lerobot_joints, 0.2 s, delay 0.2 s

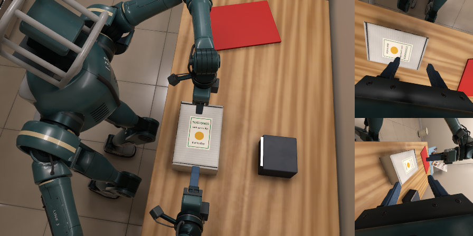R joints 75 57 -52 87 -42 86 -151, 463 -193 201, -12 88 -45, -7 45 89, 70. L joints 119 25 -94 96 -63 95 -100, 416 64 181, 0 0 -100, -15 99 0, 70. Torso joints 287. Base. Camera 478 -412 1098, -11 39 -91, 96 28 0
{"right_j1.pos": 74.9, "right_j2.pos": 56.5, "right_j3.pos": -52.3, "right_j4.pos": 87.2, "right_j5.pos": -42.3, "right_j6.pos": 86.1, "right_j7.pos": -151.1, "right_grip.pos": 64, "left_j1.pos": 118.6, "left_j2.pos": 24.9, "left_j3.pos": -93.7, "left_j4.pos": 96.0, "left_j5.pos": -63.3, "left_j6.pos": 95.4, "left_j7.pos": -100.0, "left_grip.pos": 64, "t1.pos": 287.3, "forward.pos": 0.0, "left.pos": 0.0, "turn_left.pos": 0.0}

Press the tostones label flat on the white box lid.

{"right_j1.pos": 74.8, "right_j2.pos": 56.5, "right_j3.pos": -52.4, "right_j4.pos": 87.2, "right_j5.pos": -42.3, "right_j6.pos": 86.1, "right_j7.pos": -151.1, "right_grip.pos": 64, "left_j1.pos": 120.6, "left_j2.pos": 34.6, "left_j3.pos": -91.8, "left_j4.pos": 101.8, "left_j5.pos": -61.8, "left_j6.pos": 99.8, "left_j7.pos": -102.2, "left_grip.pos": 64, "t1.pos": 287.1, "forward.pos": -0.1, "left.pos": -0.2, "turn_left.pos": 0.0}
